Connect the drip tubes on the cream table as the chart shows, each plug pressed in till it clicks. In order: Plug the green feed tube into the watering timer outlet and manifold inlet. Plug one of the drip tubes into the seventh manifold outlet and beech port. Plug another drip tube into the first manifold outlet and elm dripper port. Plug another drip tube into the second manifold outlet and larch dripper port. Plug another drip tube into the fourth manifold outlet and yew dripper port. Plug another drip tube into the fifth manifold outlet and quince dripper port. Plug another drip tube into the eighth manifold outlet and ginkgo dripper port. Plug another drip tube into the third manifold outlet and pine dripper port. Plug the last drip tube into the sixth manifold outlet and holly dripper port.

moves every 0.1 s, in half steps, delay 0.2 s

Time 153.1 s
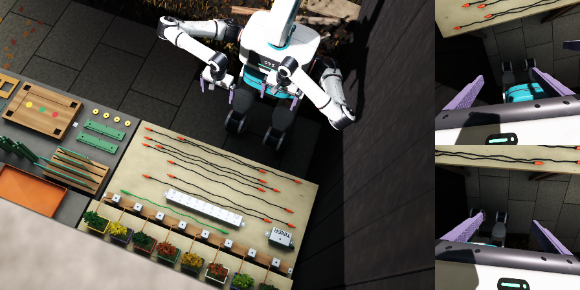C567 R506900488500600500410500544128e451843539 L571879469500600500410500544128e628846434

hold
B500500496
B500500486
B500500473
R498500501 L498500501 B500500459
B500500448
B500500439
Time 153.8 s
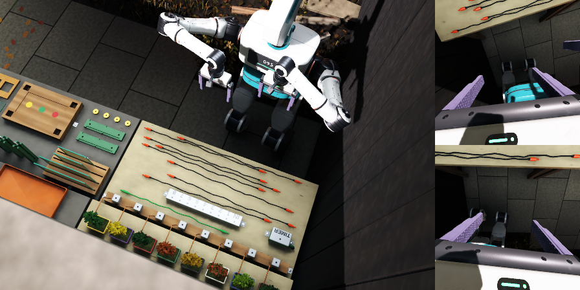C567 R502900493500600500413500549128e451843544 L566879470500600500413500549128e623846432

R499500503 B500500432
L498500501 B500500427
B500500426
B500500427
B500500431
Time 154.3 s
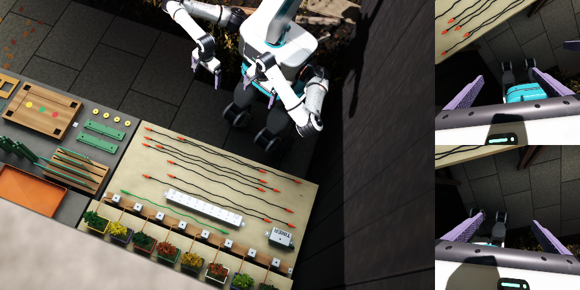C567 R492900514500600500428500569128e454843575 L548879476500600500428500569128e595846425

B500500438
B500500447
B500500457
L502500499 B500500469
R501500497 B500500483
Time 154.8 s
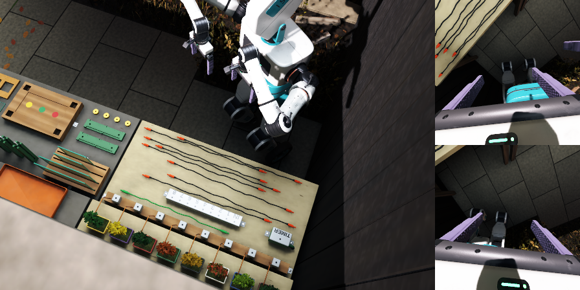C567 R487900535500600500446500584128e466843605 L532879485500600500446500584128e565846425

L501500497 B502500495
L501500497 B509500500
B520500501
B532500500
R496502498 B542500500
